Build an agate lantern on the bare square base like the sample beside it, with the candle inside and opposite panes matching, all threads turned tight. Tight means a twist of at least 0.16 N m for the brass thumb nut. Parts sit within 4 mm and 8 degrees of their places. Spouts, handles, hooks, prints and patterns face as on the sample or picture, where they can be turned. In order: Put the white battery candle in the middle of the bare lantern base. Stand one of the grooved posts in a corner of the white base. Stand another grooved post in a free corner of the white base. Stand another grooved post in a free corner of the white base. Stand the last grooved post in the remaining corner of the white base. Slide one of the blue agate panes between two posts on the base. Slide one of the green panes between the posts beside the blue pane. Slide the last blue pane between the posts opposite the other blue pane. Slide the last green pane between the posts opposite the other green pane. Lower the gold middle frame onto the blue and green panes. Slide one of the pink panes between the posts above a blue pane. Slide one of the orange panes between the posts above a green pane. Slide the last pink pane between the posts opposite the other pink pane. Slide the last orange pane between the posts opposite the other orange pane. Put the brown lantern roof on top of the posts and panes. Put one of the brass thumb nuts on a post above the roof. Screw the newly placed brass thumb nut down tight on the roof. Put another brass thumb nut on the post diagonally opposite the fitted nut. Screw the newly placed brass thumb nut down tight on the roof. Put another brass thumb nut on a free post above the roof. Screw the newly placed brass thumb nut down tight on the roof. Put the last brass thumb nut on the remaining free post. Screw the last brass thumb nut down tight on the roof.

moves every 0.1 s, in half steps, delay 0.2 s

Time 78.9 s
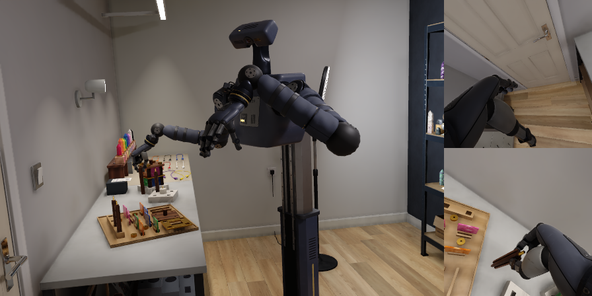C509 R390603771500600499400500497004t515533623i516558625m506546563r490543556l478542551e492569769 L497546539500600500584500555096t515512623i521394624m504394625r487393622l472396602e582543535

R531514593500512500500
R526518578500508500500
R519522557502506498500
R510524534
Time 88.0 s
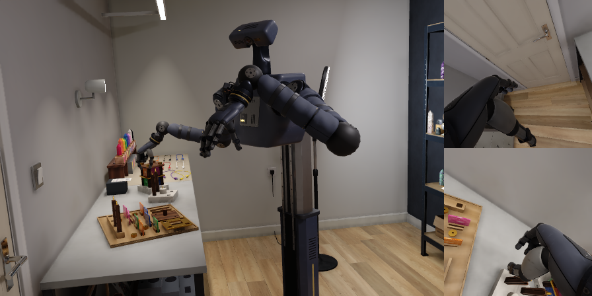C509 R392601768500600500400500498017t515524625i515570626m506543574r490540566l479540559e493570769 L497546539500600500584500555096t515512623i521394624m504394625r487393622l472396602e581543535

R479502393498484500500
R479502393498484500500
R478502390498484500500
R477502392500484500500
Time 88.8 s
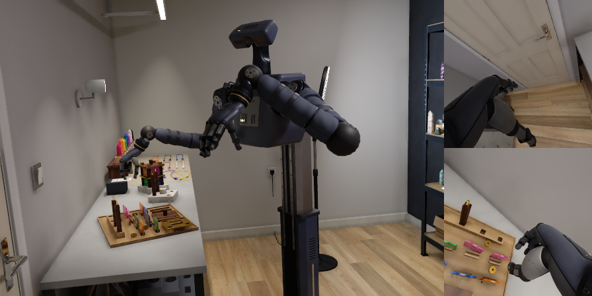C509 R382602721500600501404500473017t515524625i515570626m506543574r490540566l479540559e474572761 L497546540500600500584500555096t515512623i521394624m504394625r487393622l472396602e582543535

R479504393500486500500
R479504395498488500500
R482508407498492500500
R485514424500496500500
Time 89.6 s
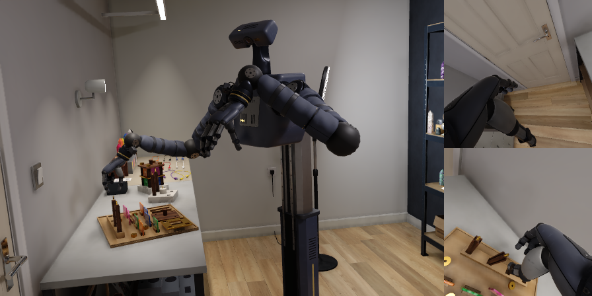C509 R375606682501600501408501460017t515524625i515570626m506543574r490540566l479540559e458577740 L497546539500600500584500555096t515512623i521394624m504394625r487393622l472396602e582543535

hold
hold
R498512500500498500500
R498524500500496500500
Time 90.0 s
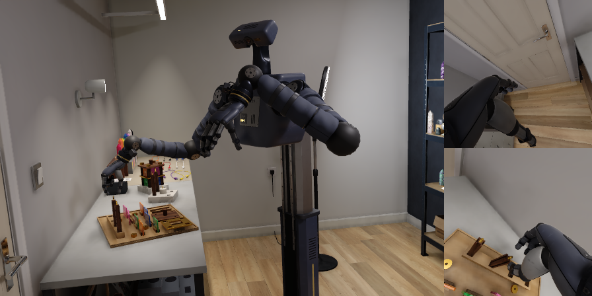C509 R375608681500600500408500460017t515524625i515570626m506543574r490540566l479540559e458577740 L497545540500600500584500555096t515512623i521394624m504394625r487393622l472396602e582543535

R500530502
R500532502
R500532500
R500532500
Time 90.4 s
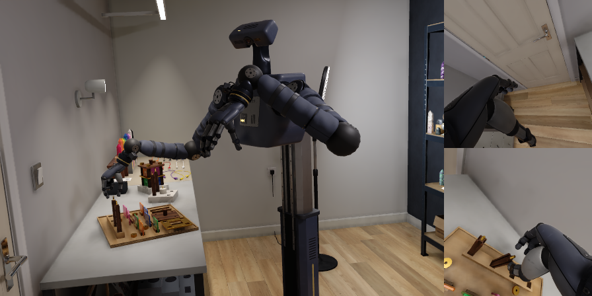C509 R375613682500600500409500458017t515524625i515570626m506543574r490540566l479540559e459578740 L497546539500600500584500555096t515512623i521394624m504394625r487393622l472396602e582543535

R502526500
R502520500
R500512500
hold
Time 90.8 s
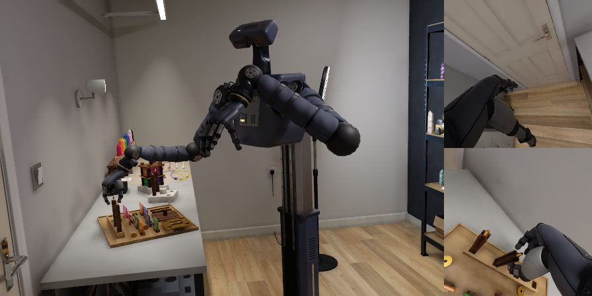C509 R375619681500600500409500458017t515524625i515570626m506543574r490540566l479540559e461580739 L497546539500600500584500555096t515512623i521394624m504394625r487393622l472396602e582543535

hold
hold
Rt500506500i500495500
hold
Rt500506500i500495500
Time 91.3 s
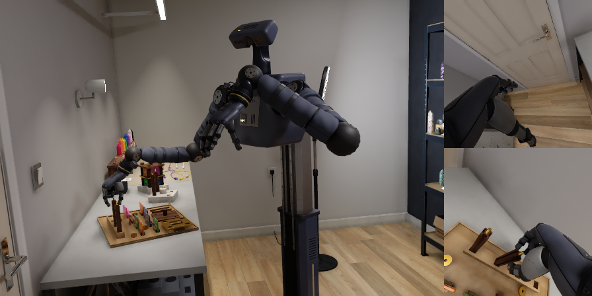C509 R375620681500600500409500458017t515524625i515570626m506543574r490540566l479540559e461580739 L497546539500600500584500555096t515512623i521394624m504394625r487393622l472396602e582543535

Rt500505500i500494500
Rt500504500i500494500
Rt500505500i500494500
Rt500501500i500497500
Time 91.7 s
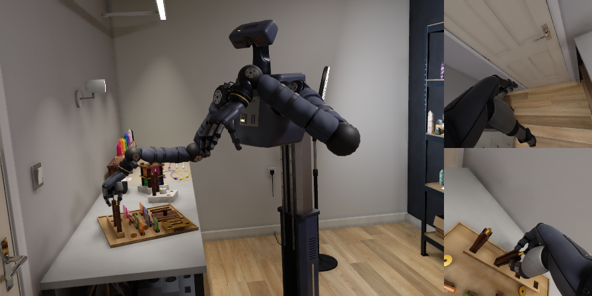C509 R375620681500600500409500458007t515531625i516563626m506543574r490540566l479540559e461580739 L497546539500600500584500555096t515512623i521394624m504394625r487393622l472396602e582543535

Rt500507498i501493498m500500499r500500499
Rt501513495i502487495m500500497r500500497l500500497
Rt502518493i503483493
Rm500500497r500500497
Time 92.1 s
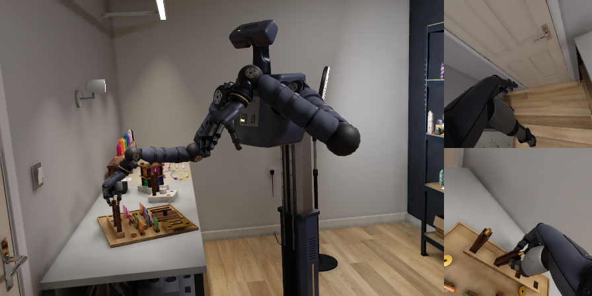C509 R375620681500600500409500458004t515532625i515560626m506543574r490540566l479540559e461580739 L497546539500600500584500555096t515512623i521394624m504394625r487393622l472396602e582543535

Rt502518494i503483494m500500497r500500497l501501498
Rm500500497l501501498
Rm500500497r500500497l501501498
Rm500500497r500500497l500500498
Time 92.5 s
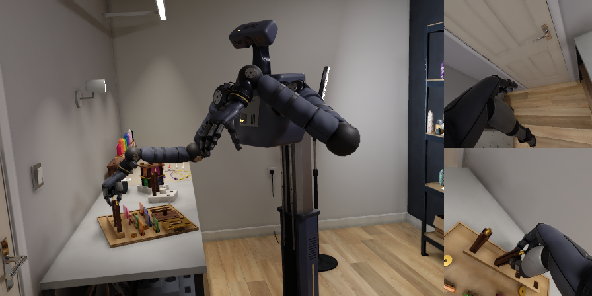C509 R375620681500600500409500458003t515534624i516559625m507544570r490540561l479540555e461580739 L497546539500600500584500555096t515512623i521394624m504394625r487393622l472396602e582543535

R500494500
R500488500m500500497r500501497l500500498
R500476500
R500466500m500500497l500501498
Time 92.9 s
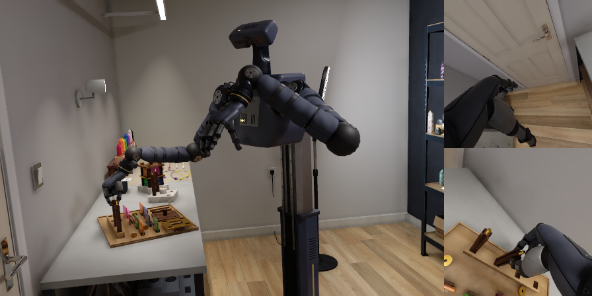C509 R375619681500600500409500458003t515534624i516559626m507544567r490540559l479540553e461580739 L497546539500600500584500555096t515512623i521394624m504394625r487393622l472396602e582543535

R500450502
R501432504m500501498r500501499
R509428523
R519434555500504498500
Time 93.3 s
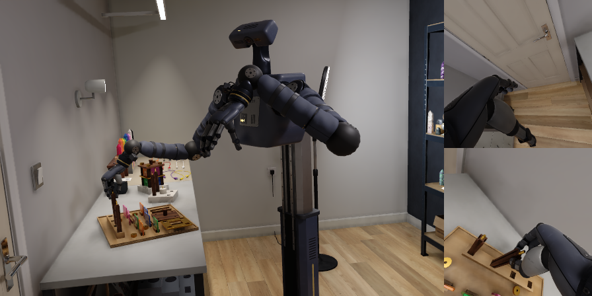C509 R375608682500600500409500458003t515534624i516560626m507544564r490541557l478541551e458577741 L497546539500600500584500555096t515512623i521394624m504394625r487393622l472396602e582543535

R528450582500506498500r499501499
R532470599500508500500
R535490605500510500500e561488562
R535500605500512500500e566496551
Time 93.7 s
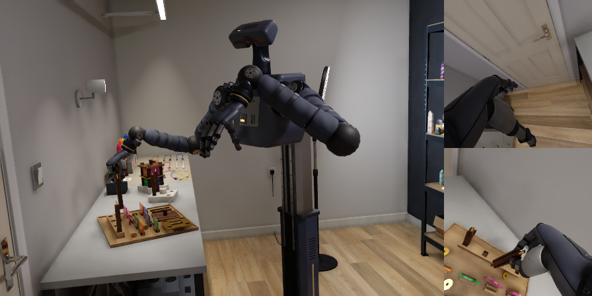C509 R380597698500600500407500462003t515534624i516560626m507545563r490542556l478542551e464572754 L497546539500600500584500555096t515512623i521394624m504394625r487393622l472396602e582543535

R533502603500512498500
R533504603500514498500
R535504603502514500500
R535504605502514500500
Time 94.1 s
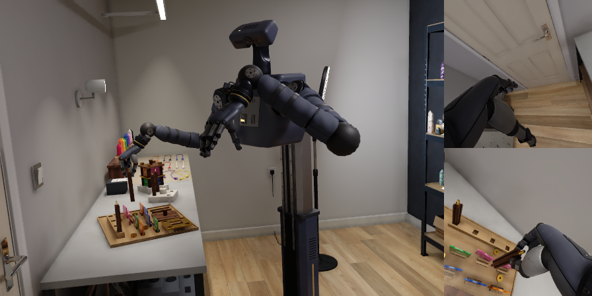C509 R388597721500600500404500471003t515534624i516560626m507545563r490542556l478542551e479571764 L497546539500600500584500555096t515512623i521394624m504394625r487393622l472396602e582543535

R535504605500512498500
R535504605500512498500
R533504605502514500500
R533504603502514500500
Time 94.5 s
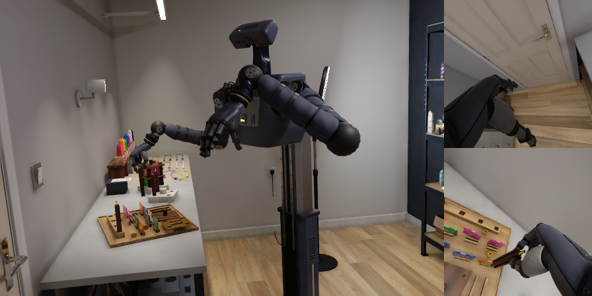C509 R395598744500600500402500481003t515534624i516560626m507545563r490542556l478542551e493571768 L497545540500600500584500555096t515512623i521394624m504394625r487393622l472396602e582543535

R535504603500514498500
R535504605500514498500
R535502605502514500500
R535502603502512500500
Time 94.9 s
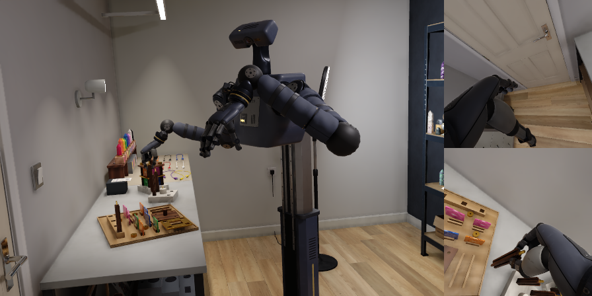C509 R403599767500600500400500491003t515534624i516560626m507545563r490542556l478542551e503570770 L497546539500600500584500555096t515512623i521394624m504394625r487393622l472396602e581543535

R533504603500512500500
R533504603500514500500
R535506603502512500500
R533510603502510500500
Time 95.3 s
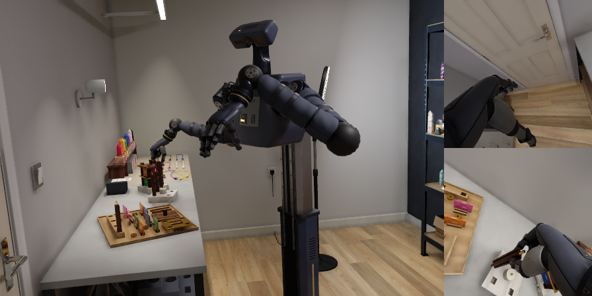C509 R410600790500600500400500501003t515534624i516560626m507545563r490542556l478542551e509568771 L497546539500600500584500555096t515512623i521394624m504394625r487393622l472396602e582543535

R531520593500508500500
R525532574
R516540550502502498500
R507536525
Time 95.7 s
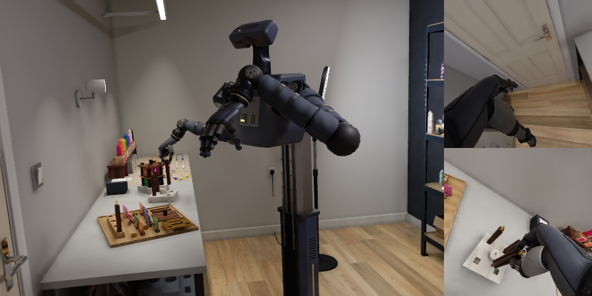C509 R417604810500600499400500507003t515534624i516560626m507545563r490542556l478542551e509566773 L497545540500600500584500555096t515512623i521394624m504394625r487393622l472396602e582543535

R503524508
R502512502
hold
hold
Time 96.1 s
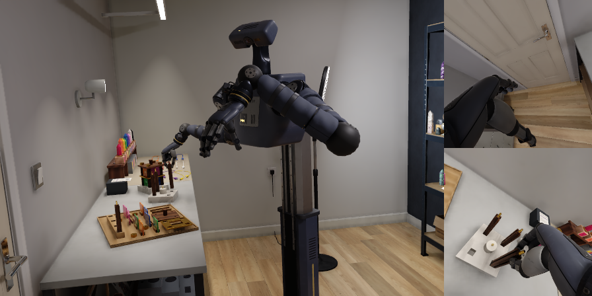C509 R418610814500600500400500507003t515534624i516560626m507545563r490542556l478542551e508567772 L497546539500600500584500555096t515512623i521394624m504394625r487393622l472396602e582543535

hold
R500502498499502504500
R502504498501504506500
R502508498501504506500
R502510500
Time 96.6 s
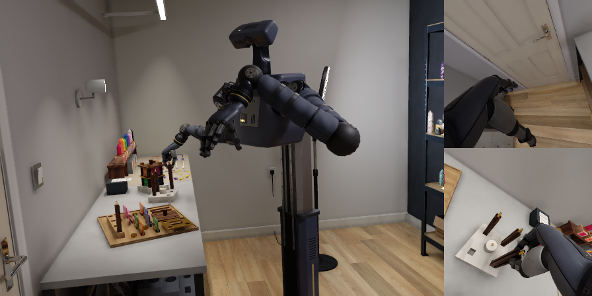C509 R418610814499600500400499508003t515534624i516560626m507545563r490542556l478542551e509568771 L497546540500600500584500555096t515512623i521394624m504394625r487393622l472396602e581543535

R502514500500500502500
R500514500
R498512500
R500508500
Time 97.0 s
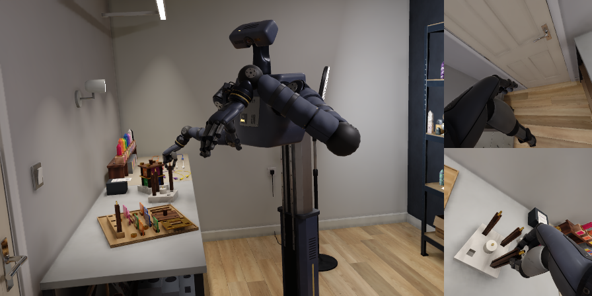C509 R419613814496600501401496509003t515534624i516560626m507545563r490542556l478542551e510570770 L497546539500600500584500555096t515512623i521394624m504394625r487393622l472396602e581543535

R500504500
hold
hold
Rt503516495i503482493r500501500
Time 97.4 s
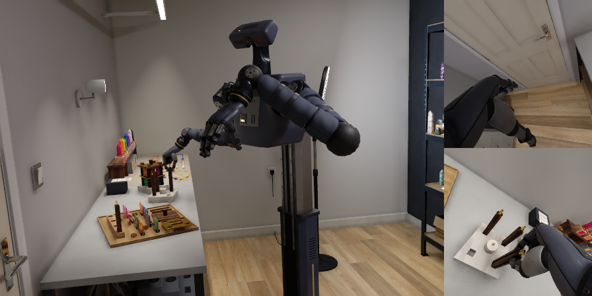C509 R418614814496600501401496510003t515534624i516560626m507545563r490542556l478542551e510570769 L497546539500600500584500555096t515512623i521394624m504394625r487393622l472396602e581543535

Rt503521493i504478491
R502504500t505533484i507466482m500500501r500500501
R502506500t505540478i507460475
R500510500t504540478i504459474m500501500
R500514500m500500499r500501499
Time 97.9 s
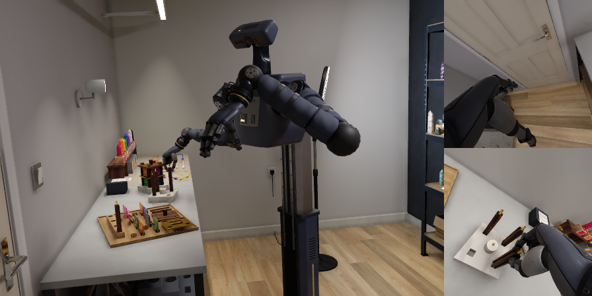C509 R418614814496600501401496510002t517535624i519559626m507545563r490543556l478542551e510570769 L497546539500600500584500555096t515512623i521394624m504394625r487393622l472396602e582543535

R502518500
R502526502
R502530502
R502532502500500498500
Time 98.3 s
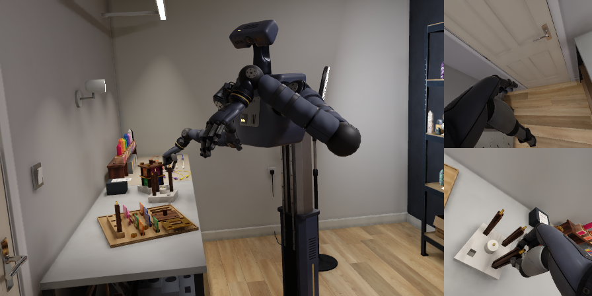C509 R418615814495600501401495509001t515536623i516559625m507545563r490543556l478541551e509571769 L497546539500600500584500555096t515512623i521394624m504394625r487393622l472396602e582543535

R504538502t506538478
R503542504
R503540504
R504536502
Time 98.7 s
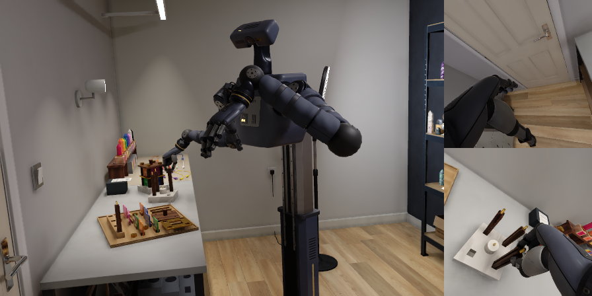C509 R418617813494600502401494509000t515538623i516561626m507545563r490543556l478541551e509572768 L498546539500600500584500555096t515512623i521394624m504394625r487393622l472396602e582543535

R504534502
R506534503
hold
hold
